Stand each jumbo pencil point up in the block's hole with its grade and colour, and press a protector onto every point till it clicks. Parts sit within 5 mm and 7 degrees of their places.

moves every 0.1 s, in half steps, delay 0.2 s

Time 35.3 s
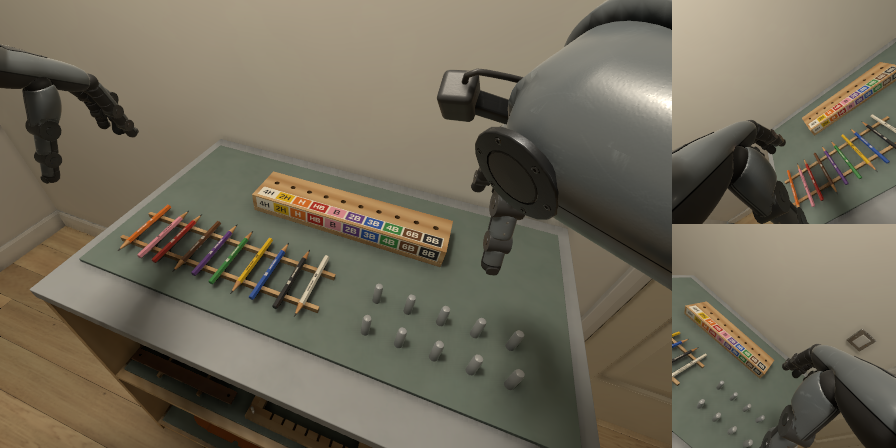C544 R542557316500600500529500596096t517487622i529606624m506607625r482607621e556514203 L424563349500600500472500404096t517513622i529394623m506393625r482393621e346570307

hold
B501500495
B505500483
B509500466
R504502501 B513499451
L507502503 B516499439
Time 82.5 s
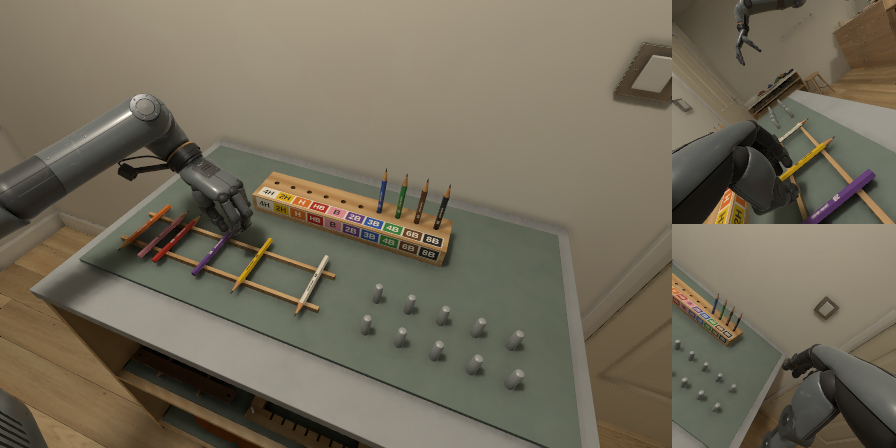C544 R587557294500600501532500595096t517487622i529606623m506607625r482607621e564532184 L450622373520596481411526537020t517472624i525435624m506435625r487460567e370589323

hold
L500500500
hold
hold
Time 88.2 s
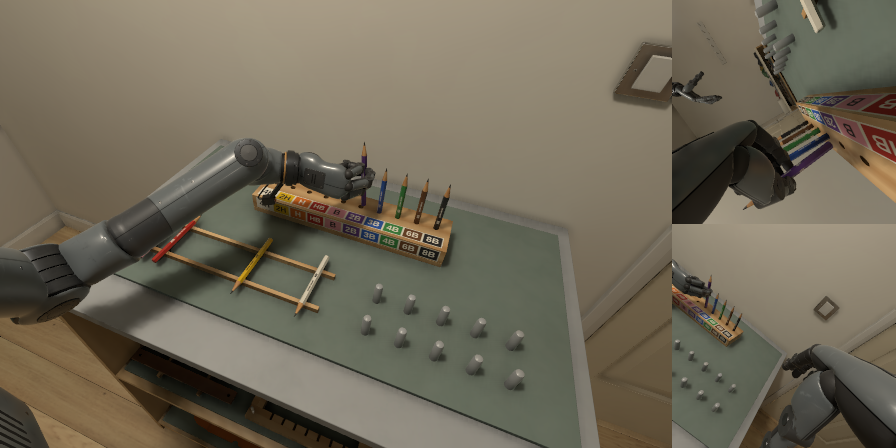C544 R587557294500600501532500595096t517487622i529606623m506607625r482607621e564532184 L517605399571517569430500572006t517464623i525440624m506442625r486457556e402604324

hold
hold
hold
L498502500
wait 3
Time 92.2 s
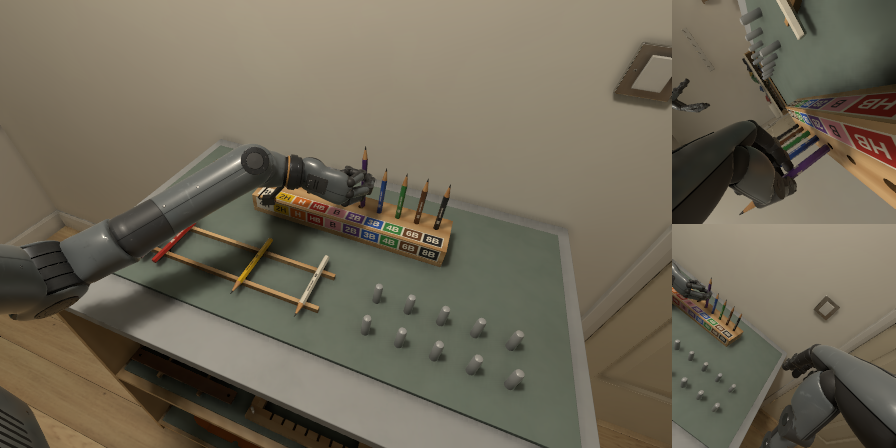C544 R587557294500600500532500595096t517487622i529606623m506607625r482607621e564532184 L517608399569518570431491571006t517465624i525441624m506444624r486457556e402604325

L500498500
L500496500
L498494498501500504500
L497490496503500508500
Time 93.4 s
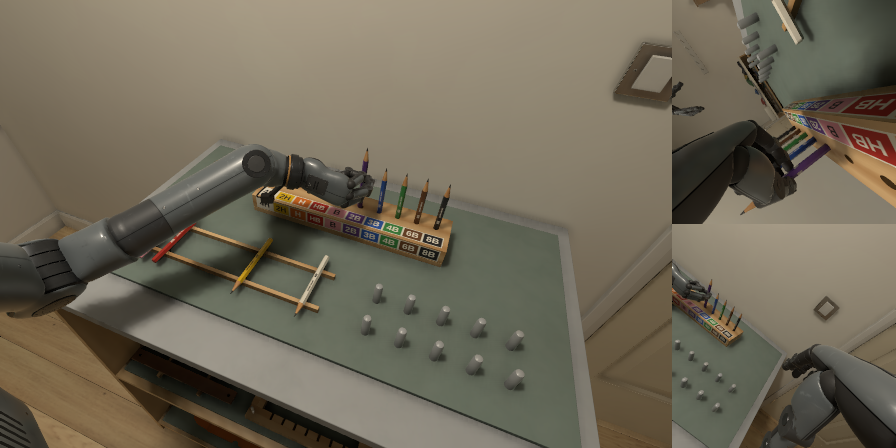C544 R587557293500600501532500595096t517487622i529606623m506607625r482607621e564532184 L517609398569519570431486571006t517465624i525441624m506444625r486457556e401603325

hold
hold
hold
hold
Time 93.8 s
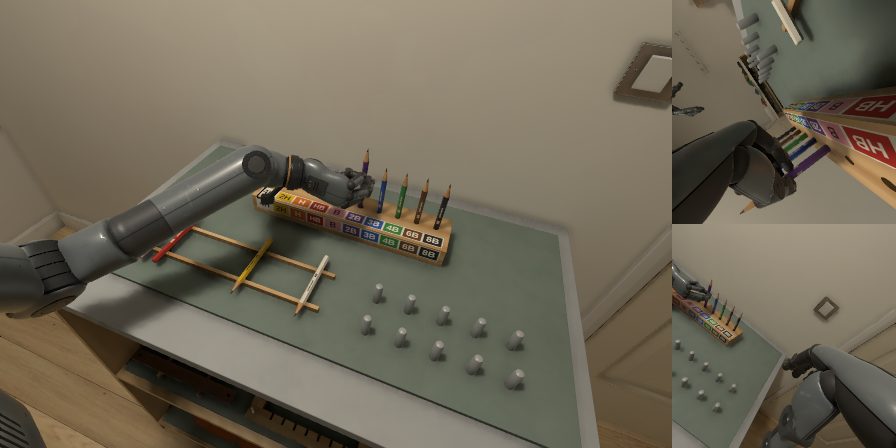C544 R587557293500600501532500595096t517487622i529606623m506607625r482607621e564532184 L517609398569519570431486571006t517465624i525441624m506444625r486457556e401603325

hold
L498500500
L498496500
L500492500
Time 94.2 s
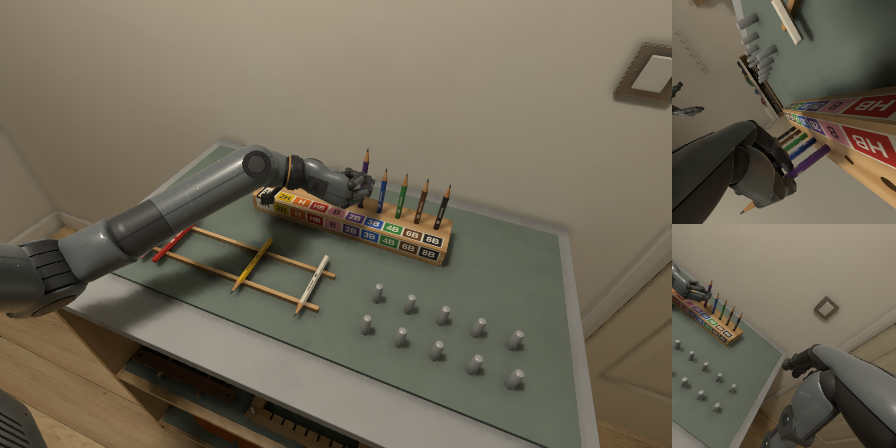C544 R587557293500600501532499595096t517487622i529606623m506607625r482607621e564532184 L517609398569519570431486571006t517465624i525441624m506444625r486457556e401603325

L504488501500500498500
L504490501499500496500
L504498501
L502506502
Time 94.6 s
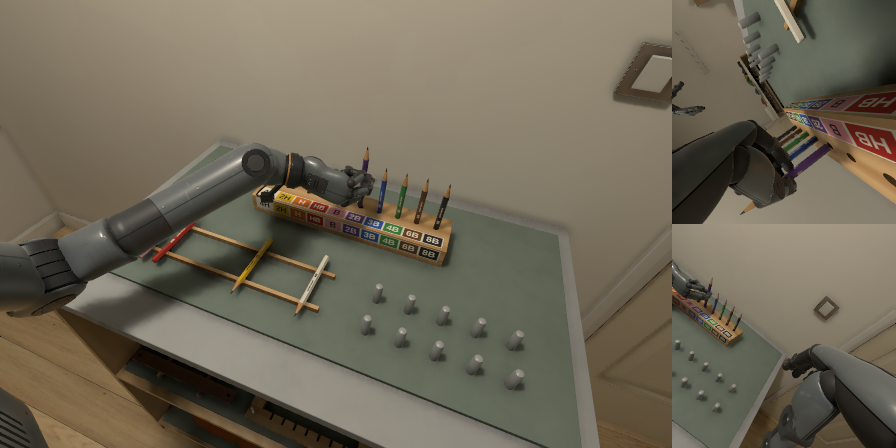C544 R587557293500600501532500595096t517487622i529606623m506607625r482607621e564532184 L517607398569519570431487571006t517465624i525441624m506444625r486457556e401603326

L500510500
L498512498
L500512498
L500510500
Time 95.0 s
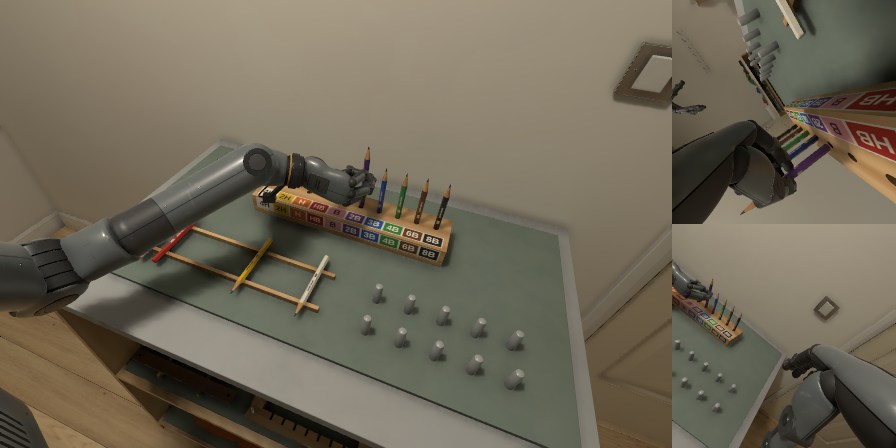C544 R587557294500600501532500595096t517487622i529606623m506607625r482607621e564532184 L518609399569518570431488571006t517465624i525441624m506444625r486457556e402603325

L500510500
L500512500
L500512500
L500510500
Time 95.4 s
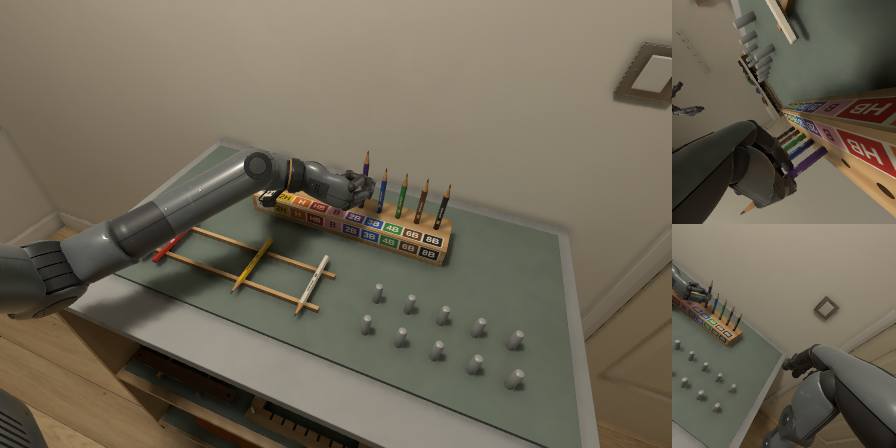C544 R587557293500600501532500595096t517487622i529606623m506607625r482607621e564532184 L518611398569518570431488571006t517465624i525441624m506444625r486457556e402604325

L500510500
L500512500
L500512500
L500510500
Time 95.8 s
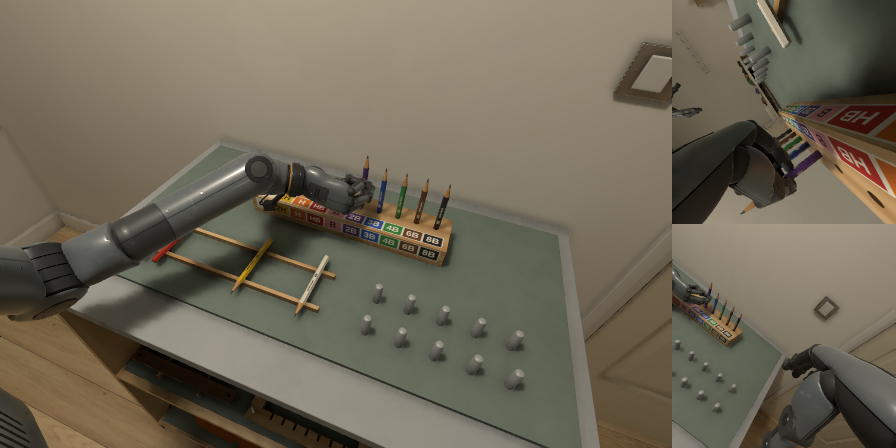C544 R587557293500600501532500595096t517487622i529606623m506607625r482607621e564532184 L518614398569518570431487571006t517465624i525441624m506444625r486457556e402604324

L500510500
L500510500
L500510500
L500508500
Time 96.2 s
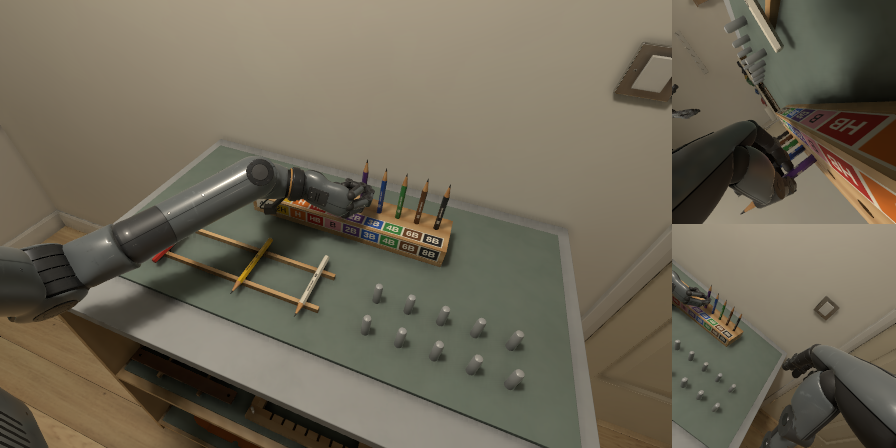C544 R587557293500600501532500595096t517487622i529606623m506607625r482607621e564532184 L518616399569518570431488571006t517465624i525441624m506444625r486457556e402604324

hold
L498502500
hold
hold
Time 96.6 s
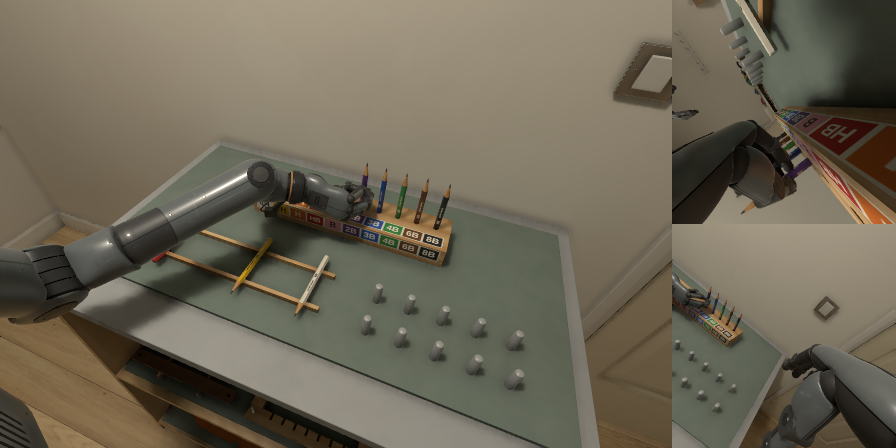C544 R587557294500600501532500595096t517487622i529606623m506607625r482607621e564532184 L518618399569518570431488571006t517465624i525441624m506444625r486457556e402604324

L500500498t500495498i500502499m500502499
L497500496t499500500i500501500m500501500
L493498493t500501500i500499500m500499500
L486496488t500501500i500498500m500498500
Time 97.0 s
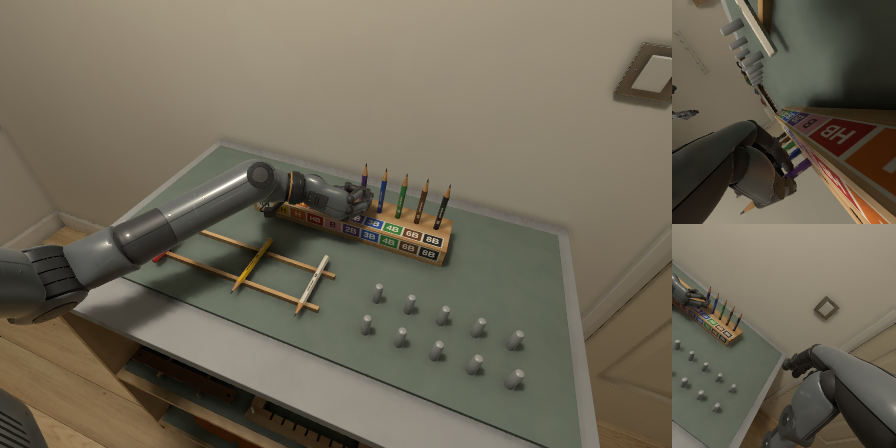C544 R587557293500600501532500595096t517487622i529606623m506607625r482607621e564532184 L518618398569518570431487571007t516465624i525441624m506443625r486457556e402605323

L469494481496498501500t501502500i500497500m500497500
L449492473488498504500t500503500i500497500m500497500
L427490471477496510500t500506500i500495500m500493500r500502504
L407490476466496515500t500504500r500503506
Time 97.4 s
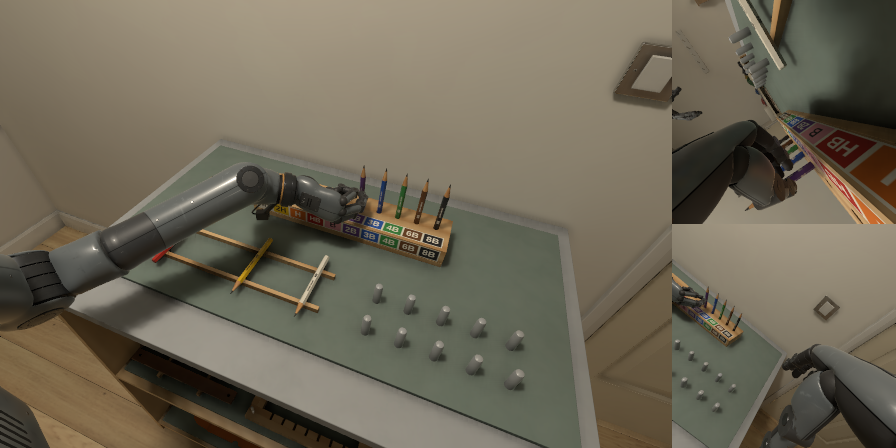C544 R587557293500600501532500595096t517487622i529606623m506607625r482607621e564532184 L511617394568522570430490571012t517468624i525438624m506440625r486457556e395605320

L392490482454494519500i500498501r500502507e431478488
L382492486445492523500r500501506
L379494488443492523500r500500505
L379494490443492523500
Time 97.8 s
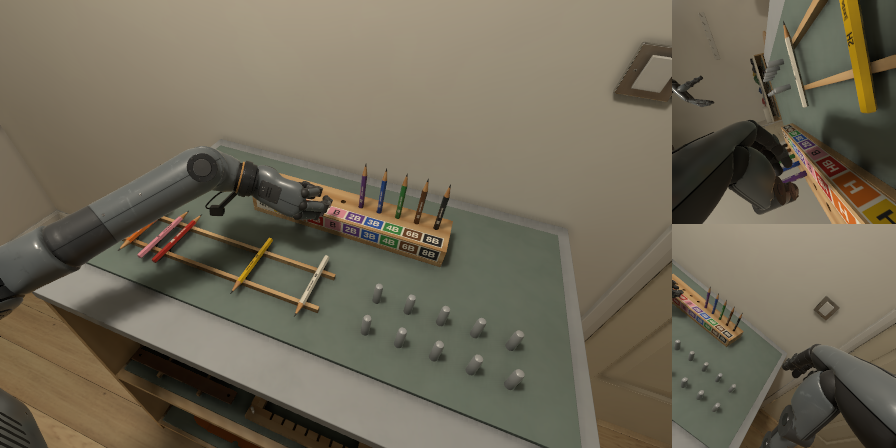C544 R587557293500600501532500595096t517487622i529606623m506607625r482607621e564532184 L488616389559552561427503568020t517471624i525435625m506435625r487460563e380600317

L379498492443492523500
L380504494441492525500
L380508494441492525500
L380512494443490523500
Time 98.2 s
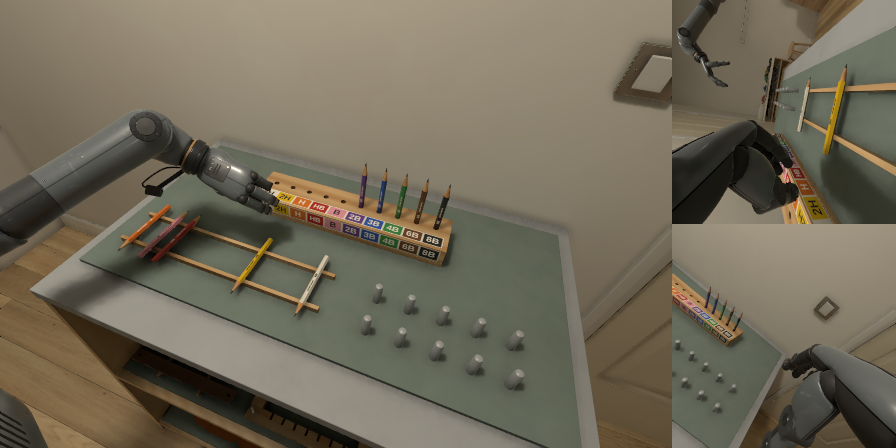C544 R587557293500600501531499595096t517487622i529606623m506607625r482607621e564532184 L461617386544582535421517559020t517472624i525435625m506434625r487460566e368591318

L380516494443490523500
L380516494443492523500
L392516494449494522500
L408514496456494519500
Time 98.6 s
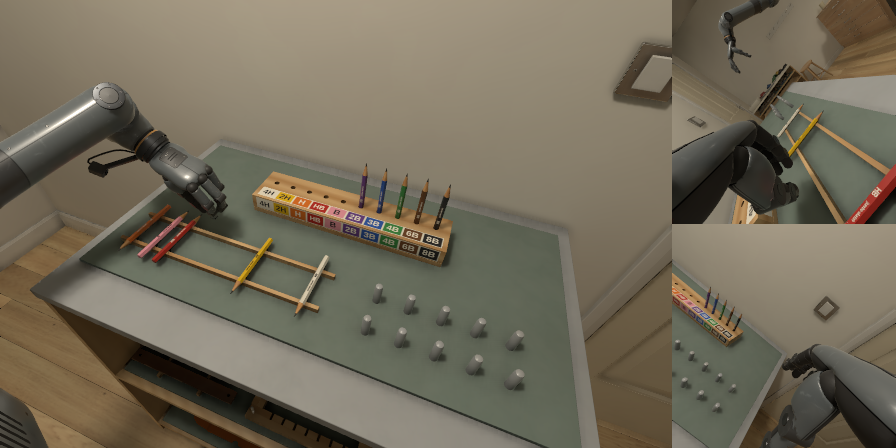C544 R587557293500600501532499595096t517487622i529606623m506607625r482607621e564532184 L434620383528596499414525544020t517472624i525435625m506434625r487460566e362584319

L435510498468496513500
L459506498479498507500
L480502499491498505500
hold
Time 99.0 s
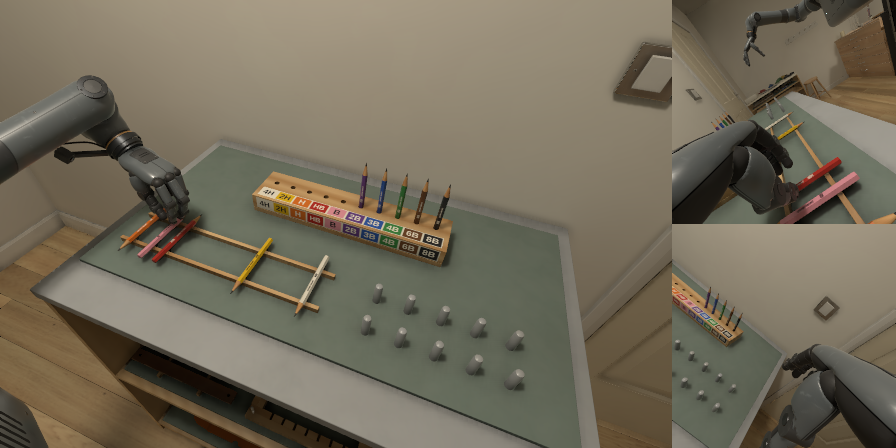C544 R587557294500600501532500595096t517487622i529606623m506607625r482607621e564532184 L418622382519595476410526534020t517472624i525435625m506434625r487460566e362580322

hold
hold
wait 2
L502500500
hold
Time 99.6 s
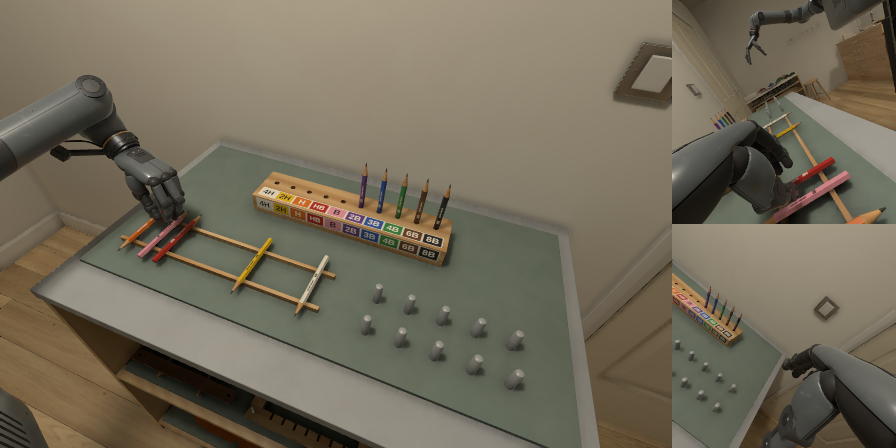C544 R587557294500600501532500595096t517487622i529606623m506607625r482607621e564532184 L418622382518595475409526534020t517472624i525435625m506434625r487460566e361580322

L502500500
hold
hold
L496508503
L490518504
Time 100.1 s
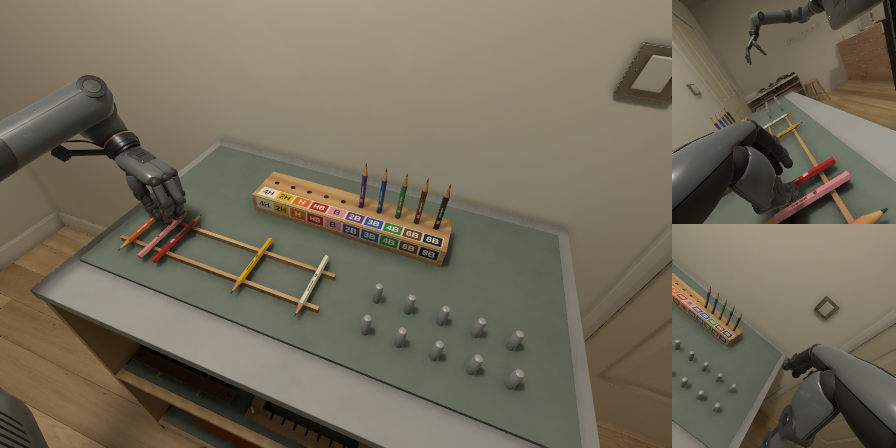C544 R587557294500600501532500595096t517487622i529606623m506607625r482607621e564532184 L418622382518595475409526534020t517472624i525435625m506434625r487460566e362580322

L487528506
L487534506500502500500
L491534505
L494530503
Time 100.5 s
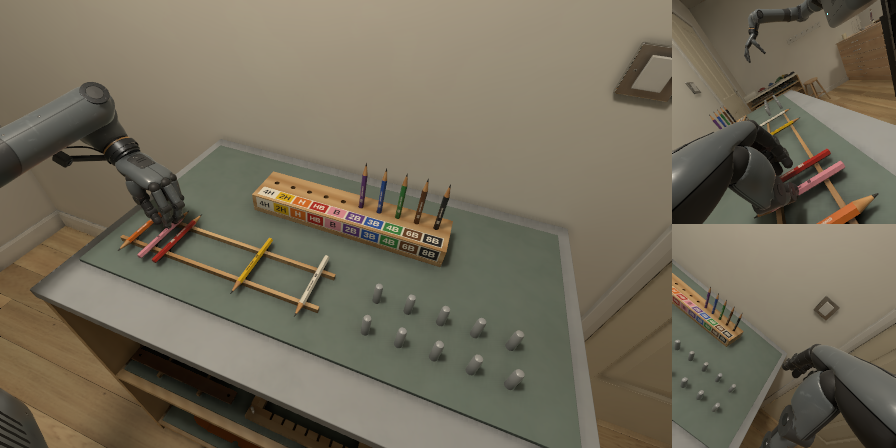C544 R587557293500600501532500595096t517487622i529606623m506607625r482607621e564532184 L416628383518595475410526534020t517472624i525435625m506434625r487460566e363581323

L498522500500500500500
L500512500
hold
L500502500
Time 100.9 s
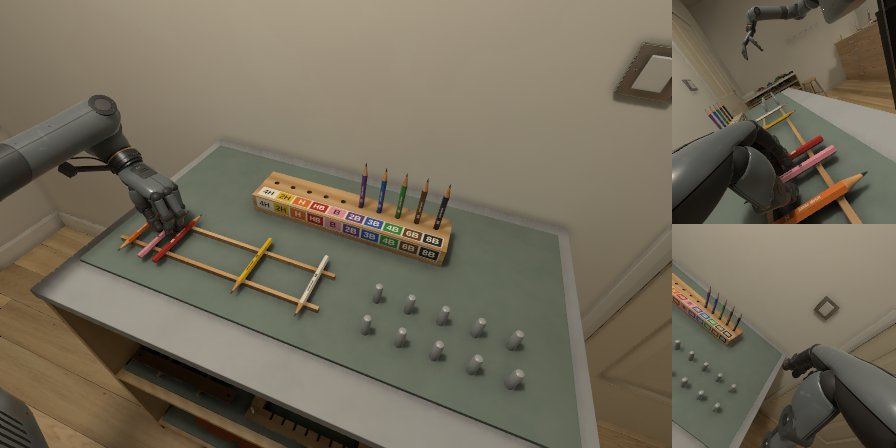C544 R587557293500600501532500595096t517487622i529606623m506607625r482607621e564532184 L415633383518595475410526534020t517472624i525435625m506434625r487460566e365583323

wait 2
Lt500496500i500504500m500504500
Lt500494500i499506500m500506500
Lt500494500i499507500
Lt500494500i499507500m500506500
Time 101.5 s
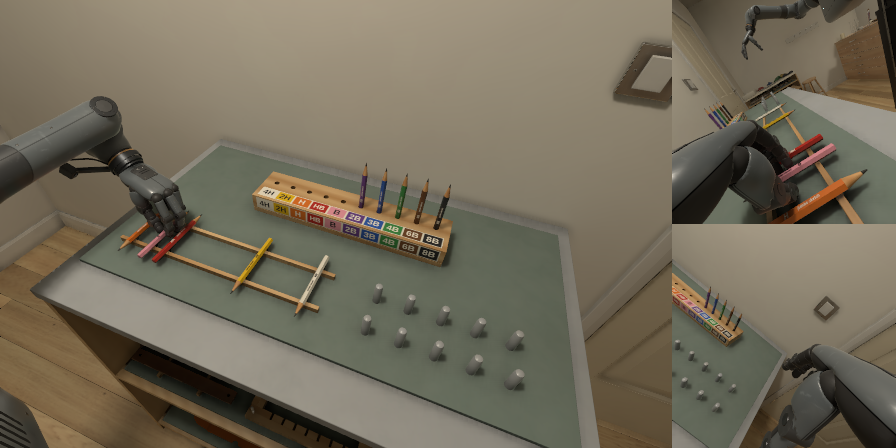C544 R587557293500600501532500595096t517487622i529606623m506607625r482607621e564532184 L415633383518595475410526534017t517470624i525437625m506436625r487460566e365583323

Lt500495500i499507500m500506500
Lt500500499i500501499m500506499
Lt500495498i500505498m500502498
Lt501490496i500506497m500503497r500500498
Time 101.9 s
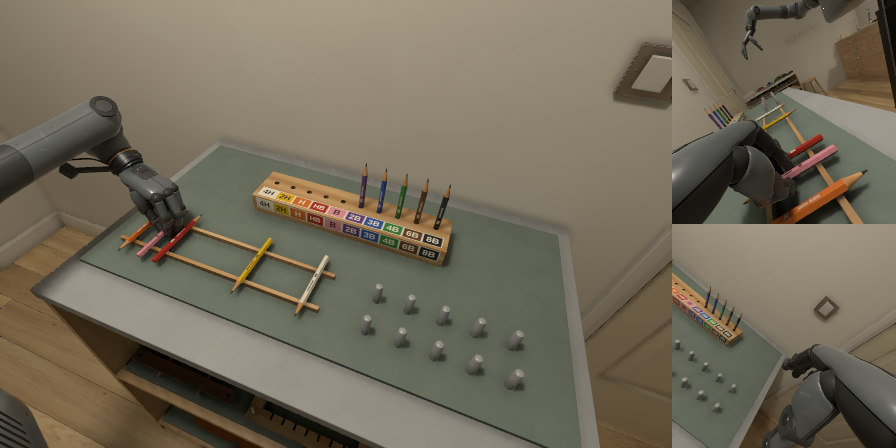C544 R587557293500600501532500595096t517487622i529606623m506607625r482607621e564532184 L415633383518595475410526534007t517466625i524442626m506442626r487460566e365583323

L500500500t501486496i499507498m500503498r500500497
L500494500m500504498
L502484500502500500500r500500497
L514472500508500497500t502489497r500500497
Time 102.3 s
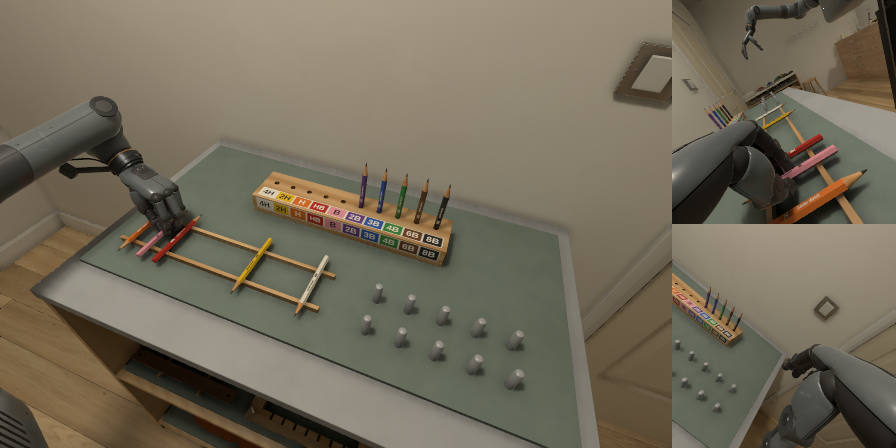C544 R587557294500600501532500595096t517487622i529606623m506607625r482607621e564532184 L415633383518595475410526534006t516465623i524443625m506442625r487459564e364583323

L531464503513502492500i499508497m500505498
L554456506524502488500r500500497
L574452509534502483500e494504487
L588452509541504479500
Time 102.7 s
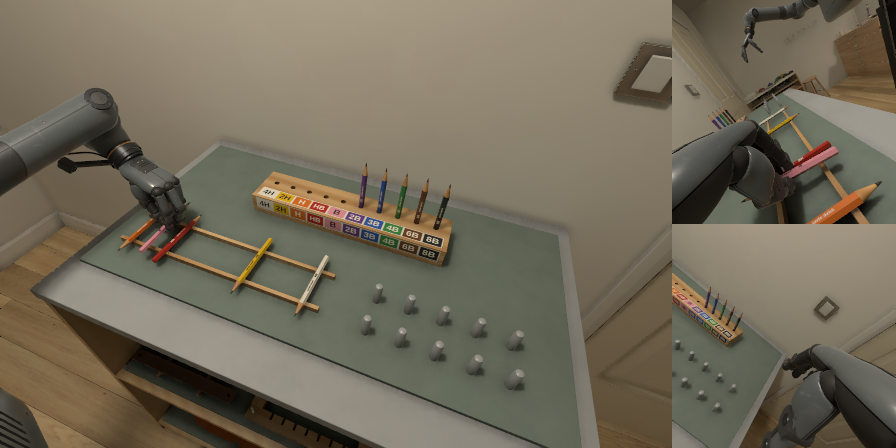C544 R587557293500600501532500595096t517487622i529606623m506607625r482607621e564532184 L420627384521596482411527537005t517465623i524443625m506442625r487459561e363583321

L597452511547504477500r500499497
L603454512549504476500
L603454514549504476500
L605460514551506474500
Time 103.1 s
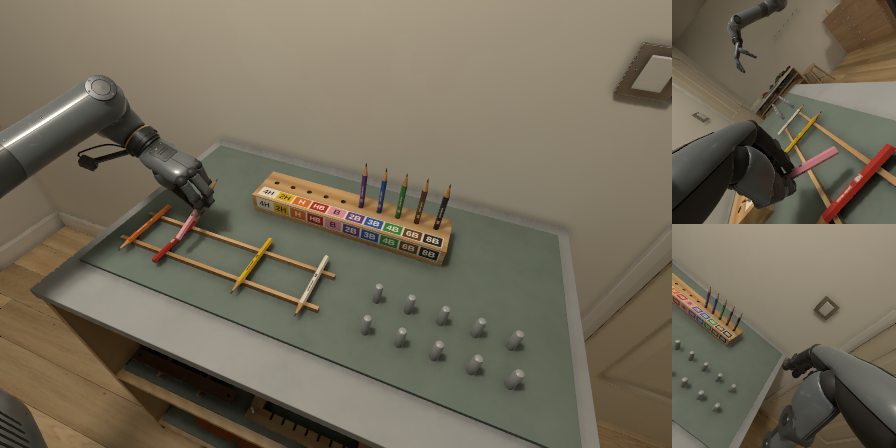C544 R587557293500600501532500595096t517487622i529606623m506607625r482607621e564532184 L440616388536593512416526548005t517465624i524443625m506442625r487459558e365586319

L607468514551506474500r500499499
L610478515553504474500
L612484517553504474500
L614490517553506474500
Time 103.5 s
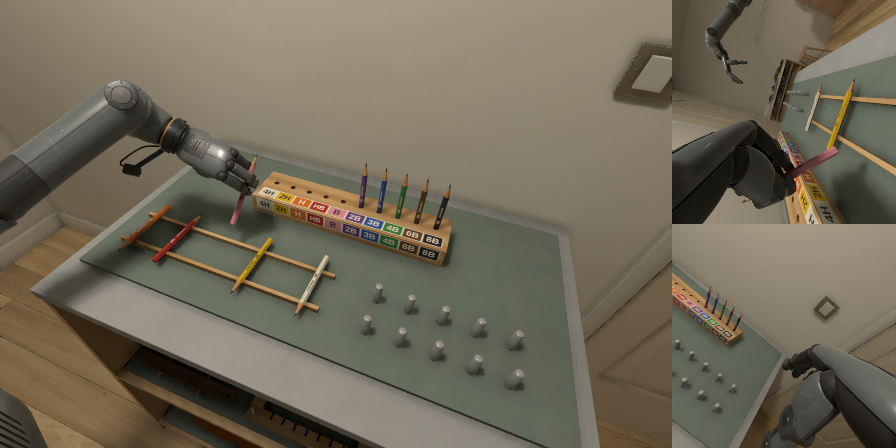C544 R587557293500600501532500595096t517487622i529606623m506607625r482607621e564532184 L464607392552574542423520561005t517465624i524443625m506442625r487458556e372594319

L614494517555506473500
L608498520551504474500
L601502523545502477500
L582506522534502483500
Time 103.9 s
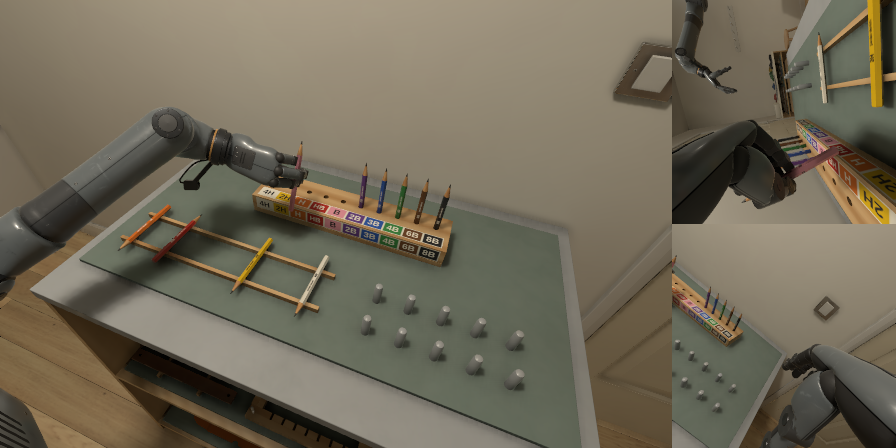C544 R587557293500600501532500595096t517487622i529606623m506607625r482607621e564532184 L489604396566541563429508569005t517465624i524443625m506442625r486458556e386602320

L562512521522502488500
L539512518513502494500
L520510511
hold
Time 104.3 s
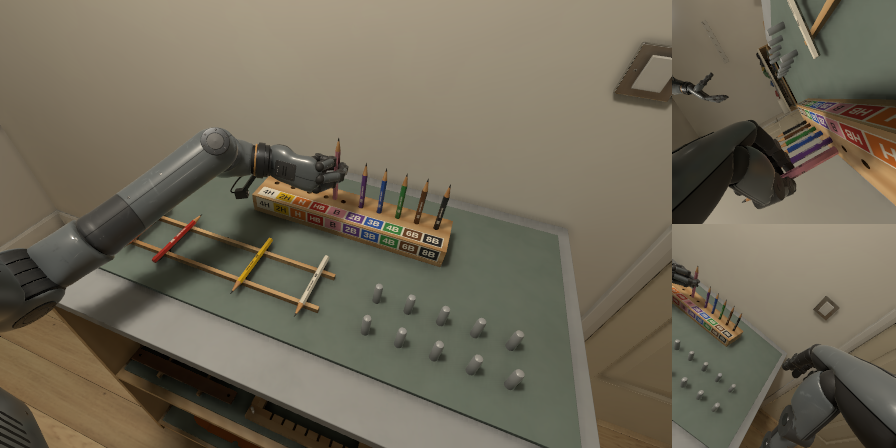C544 R587557293500600501532500595096t517487622i529606623m506607625r482607621e564532184 L506604401571518568430501572005t517465624i524443625m506442625r486458556e398605322

L500502500
hold
hold
hold
L502500502496500501500
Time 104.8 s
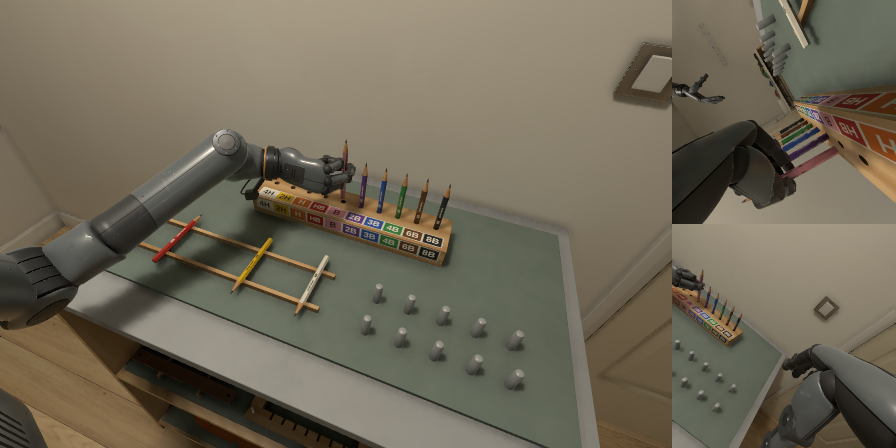C544 R587557293500600501532500595096t517487622i529606623m506607625r482607621e564532184 L507605402571517569430500572005t517465624i524443625m506442625r486458556e398604322

L506500501492500501500
L504504501
L500510500
L500512500
L500512500
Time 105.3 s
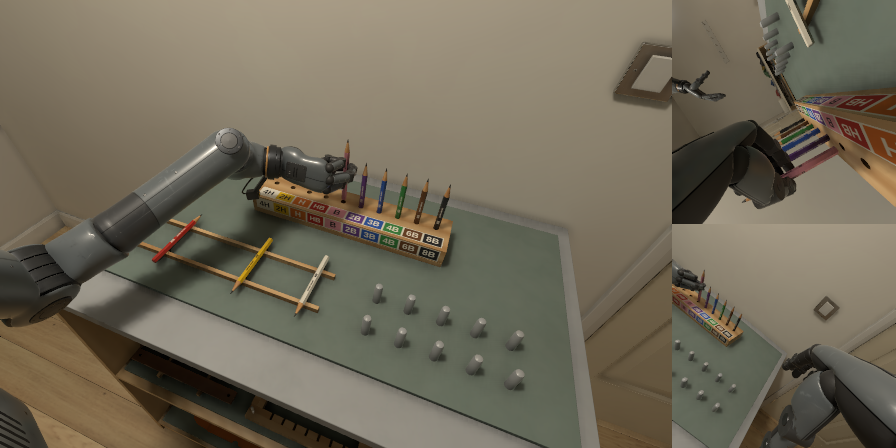C544 R587557293500600501532500595096t517487622i529606623m506607625r482607621e564532184 L508606403571520568430502572005t517465624i524443625m506442625r486458556e399604323

L500510498
L500510498
L500512500
L500512500
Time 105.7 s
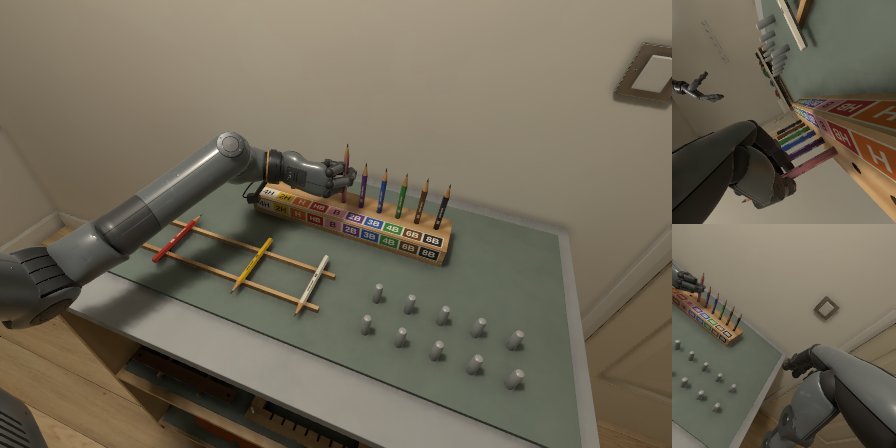C544 R587557294500600501532500595096t517487622i529606623m506607625r482607621e564532184 L508609403571520568430502572005t517465624i524443625m506442625r486458556e399605322

L500512500
L500510500
L500510500
L500510500
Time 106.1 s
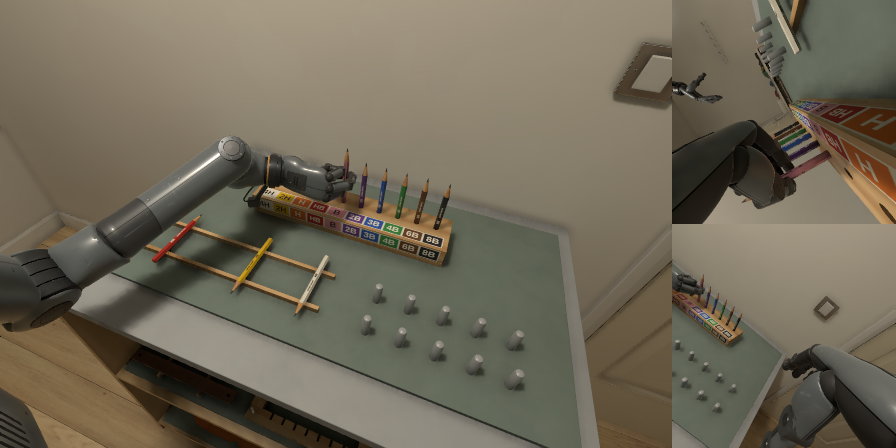C544 R587557294500600501532500595096t517487622i529606623m506607625r482607621e564532184 L508611403571520568430502572005t517465624i524443625m506442625r486458556e400605322

L500512500
L500512500
L500512500
L500510500
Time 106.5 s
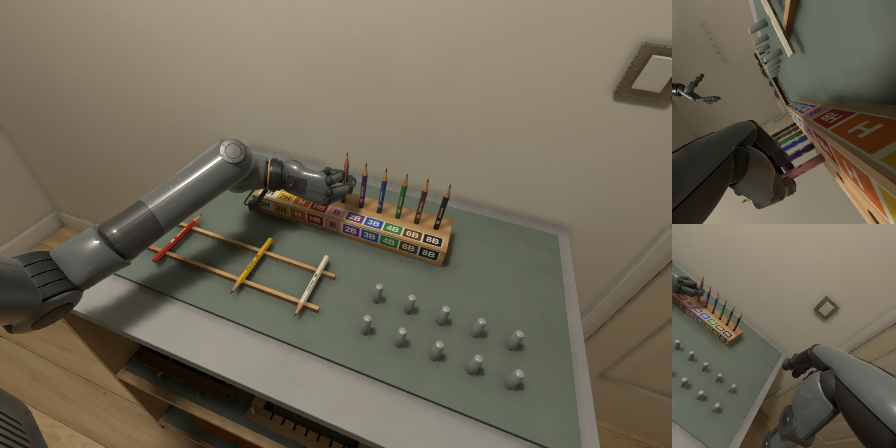C544 R587557293500600501532500595096t517487622i529606623m506607625r482607621e564532184 L508614403571520568430502572005t517465624i524443625m506442625r486458556e400606321

L498510500
L498508500
hold
L500500500
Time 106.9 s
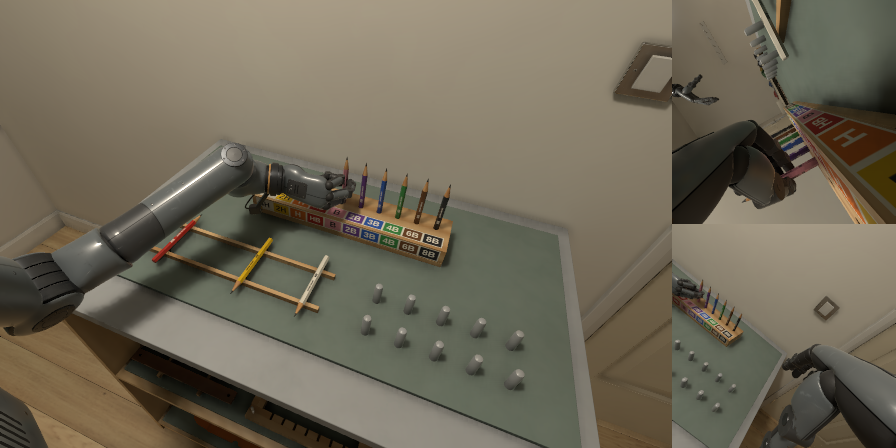C544 R587557293500600501532500595096t517487622i529606623m506607625r482607621e564532184 L508616403571520568430502572005t517465624i524443625m506442625r486458556e401606321

hold
Lt502490497
Lt501495499i500503499m500502499
L498500498t500501500i500499500m500499500
L495498495
L491496491t500502500i500499500m500498500
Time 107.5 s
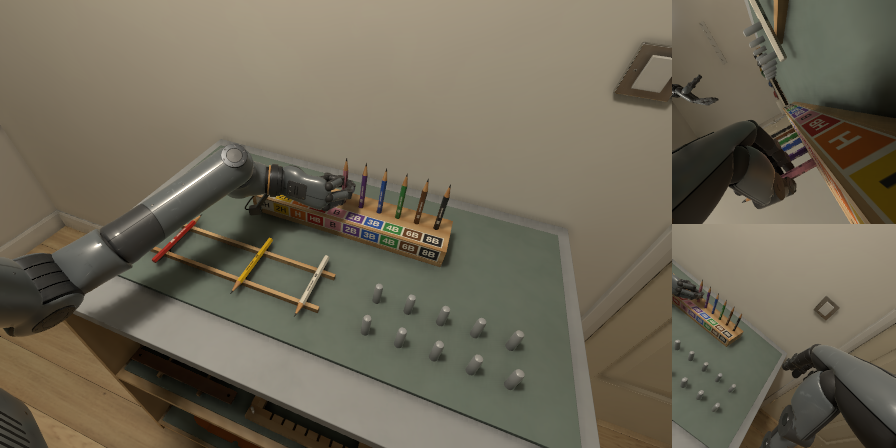C544 R587557293500600501532500595096t517487622i529606623m506607625r482607621e564532184 L508616402571520568430502572007t517465624i524442625m506442625r486458556e401606320

L479494483498500502500t500502500i500498500m500498500
L464494475492498503500t500503500i500497500m500496500
L445492470483498509500t500505500i501493500m500495500r500501504
L428492469474498514500t500504500r500501505
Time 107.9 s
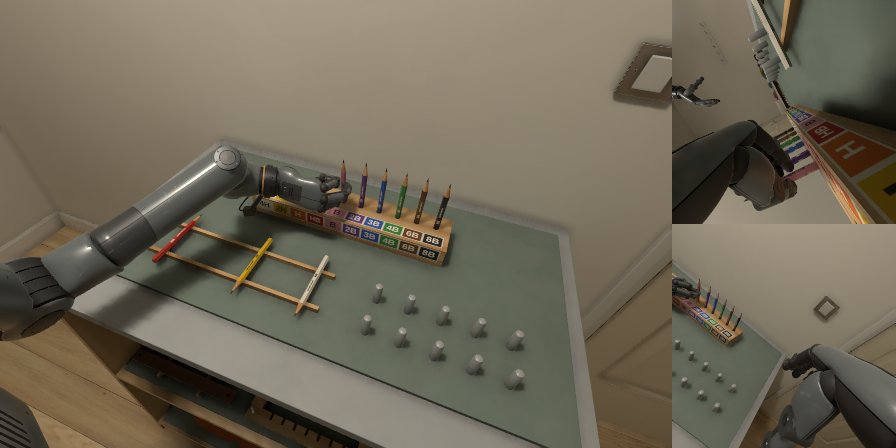C544 R587557294500600501532500595096t517487622i529606623m506607625r482607621e564532184 L503616399570523568430503571012t516468624i525440625m506439625r486458556e396606318

L417492472462498518500r500500507
L408494478453496521500i500499500r500501506
L404494480447496526500r500501505
L404496480447496526500
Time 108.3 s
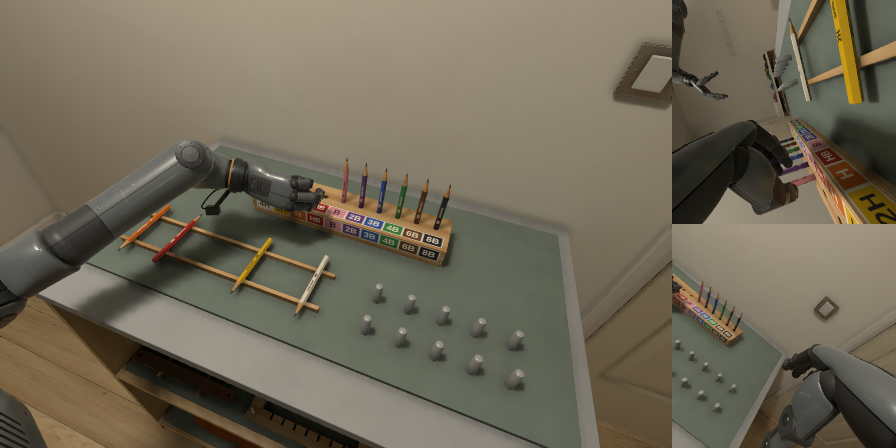C544 R587557293500600501531500595096t517487622i529606623m506607625r482607621e564532184 L485615393564549560427512567020t516472624i525434625m506435625r487458563e381602315

L402498483445496527500
L400502483445496527500r500500501
L402508483445496527500i500500499
L403514485445496527500
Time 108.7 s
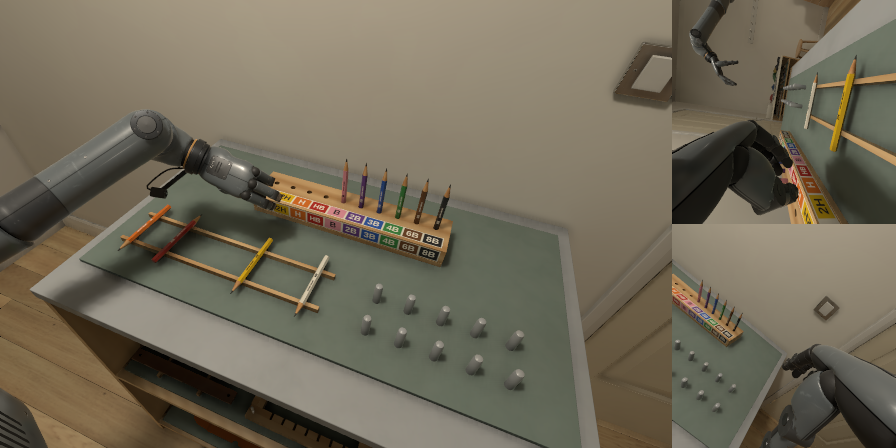C544 R587557293500600501532500595096t517487622i529606623m506607625r482607621e564532184 L463615388549580536421522558020t516472624i525435625m506435625r487459566e370593317

L403514487445496527500
L401518485445494527500
L409518486449496526500
L419516488455496523500
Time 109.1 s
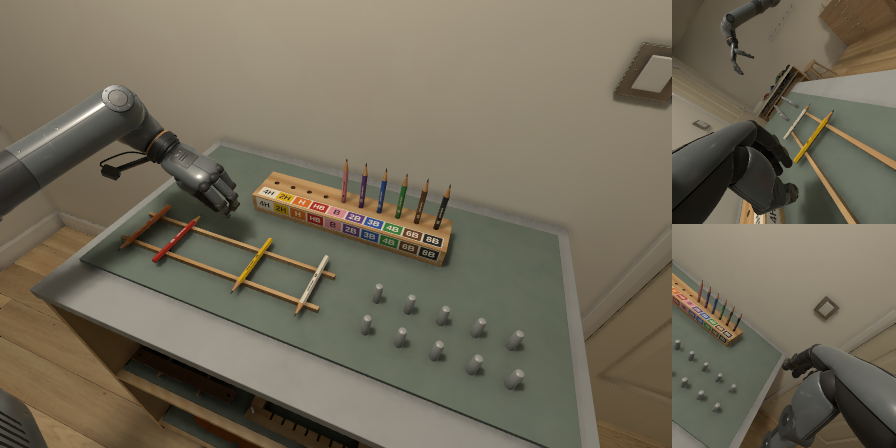C544 R587557294500600501532500595096t517487622i529606623m506607625r482607621e564532184 L441619383531595501414527544020t516472624i525435624m506435625r487459566e364585320

L438512491466498517500e492474515
L461508494477498510500
L479504497487498506500
hold
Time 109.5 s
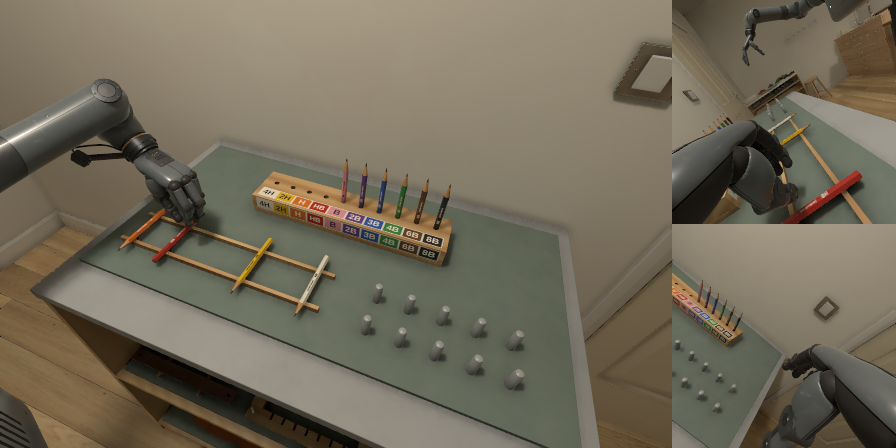C544 R587557294500600501532500595096t517487622i529606623m506607625r482607621e564532184 L427622379519595476410526534020t516472624i525435624m506435625r487459566e362581322

hold
L500500500
L496508503
L492518503
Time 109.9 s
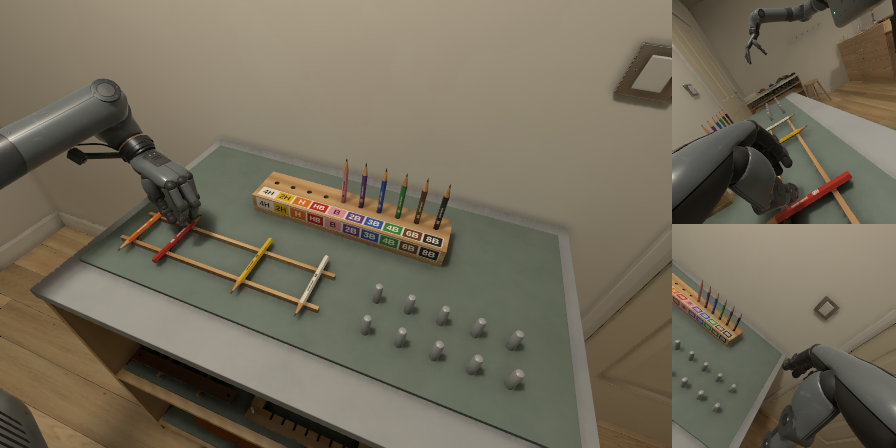C544 R587557293500600501532500595096t517487622i529606623m506607625r482607621e564532184 L426622379518595475410526534020t516472624i525435624m506435625r487459566e362580323

L488528504
L486536504
L490534504
L496530501
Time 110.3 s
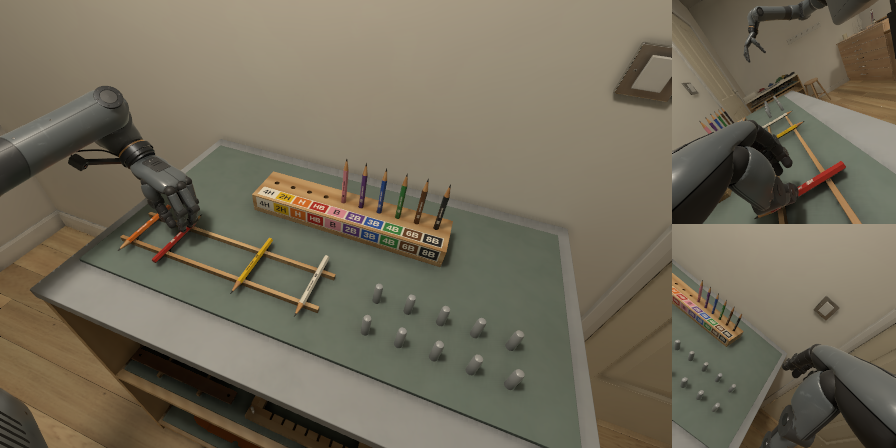C544 R587557293500600501532500595096t517487622i529606623m506607625r482607621e564532184 L424628380518595475410526534020t516472624i525435624m506435625r487459566e363582322

L498522500
L500512500
L500504500
hold
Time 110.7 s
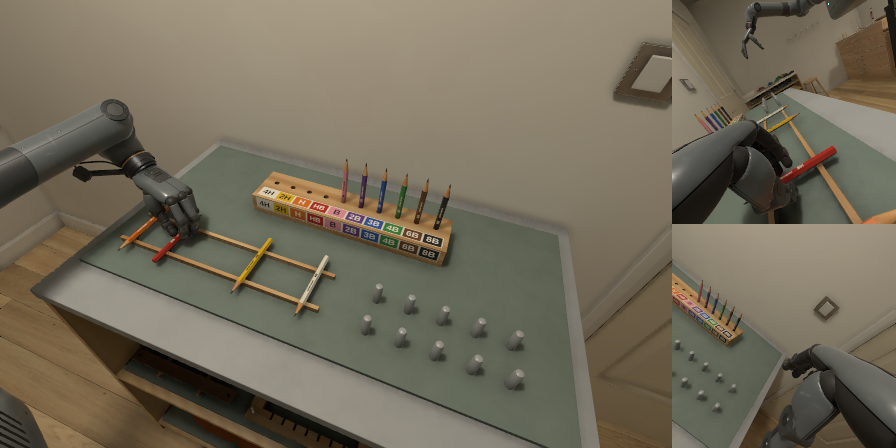C544 R587557294500600501532500595096t517487622i529606623m506607625r482607621e564532184 L423633380518595475410526534020t516472624i525435624m506435625r487459566e365583322

L500500500
hold
Lt501496500i500502501m500504500
Lt501494500i500504501m500506500
Li500505500
Lt500495499i499507499m500506499
Lt500495500i499507500m500506500
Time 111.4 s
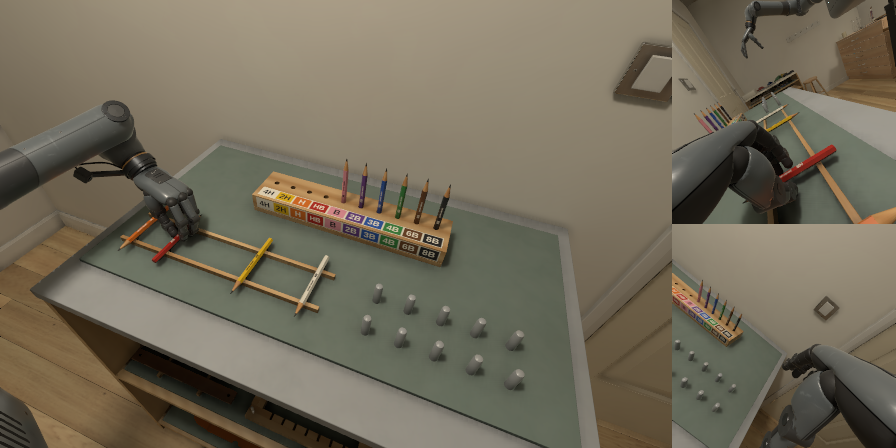C544 R587557293500600501532500595096t517487622i529606623m506607625r482607621e564532184 L423633380518595475410526534013t517468624i525437625m506439625r487459566e365583322

Lt500498500i499506500m500506500
Lt500498499i500501499m500501499
Lt501493498i500502498m500502498r500500498
Lt501489496i500503498m500503497r500500497
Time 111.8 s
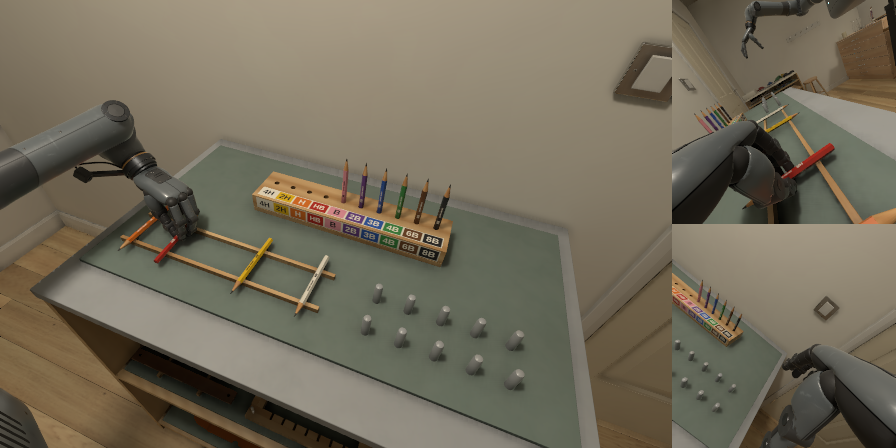C544 R587557293500600501532500595096t517487622i529606623m506607625r482607621e564532184 L423633380518595475410526534007t517466624i524442626m506443626r487459566e365583322

Li500504498
Lt501490497i499506498m500506497r500500497
L500492500r500500497
L504484499502500498500
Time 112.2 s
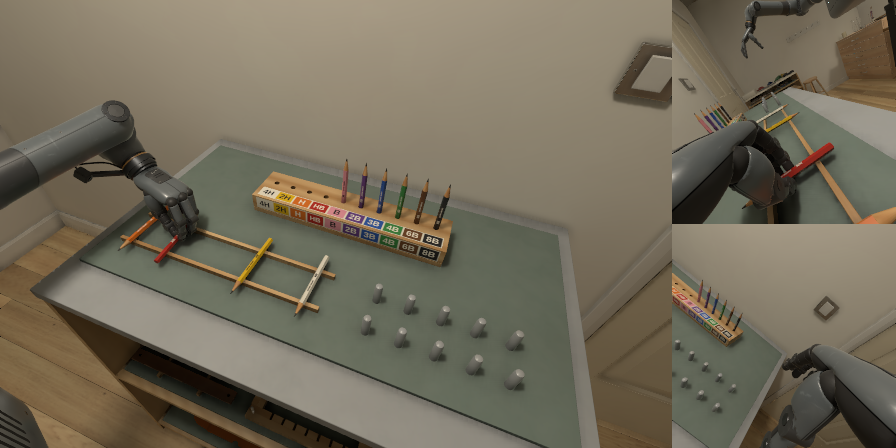C544 R587557294500600501532500595096t517487622i529606623m506607625r482607621e564532184 L423633380518595475410526534006t517464623i525441625m506442625r487459564e365583322

L515472504509500495500r500500497
L531460507519502491500
L552450512532504485500
L571444517543504479500r500499497
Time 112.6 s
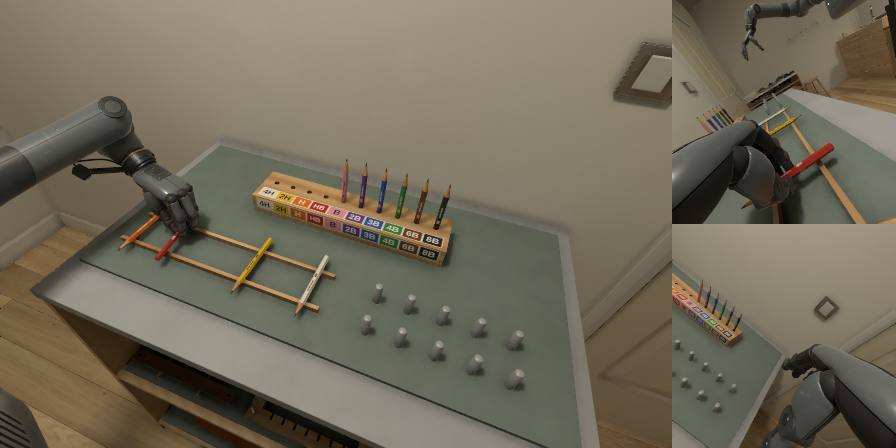C544 R587557294500600501532500595096t517487622i529606623m506607625r482607621e564532184 L426629381520596479410527535006t517464623i525442625m506443624r487459560e364583321

L586442521551504476500
L594444522555506473500e511520492
L597450524556506471500e517524495
L597456525558506471500r500499499
